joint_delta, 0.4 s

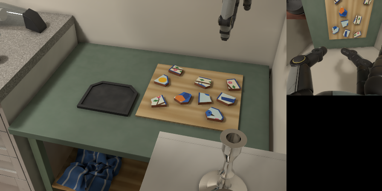R joints 48 54 12 89 -16 39 -24, 626 -477 1133, -1 0 -100, 100 -7 -1, 39, tips 0 -33 176, 30 125 157, 0 30 178, -30 124 157. Torso joints 840. Camera -246 -537 1587, 73 27 -63, 32 -95 -3

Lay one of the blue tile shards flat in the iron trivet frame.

R500500499501501499499501t500500500i500500500m500500500r500500500 T456
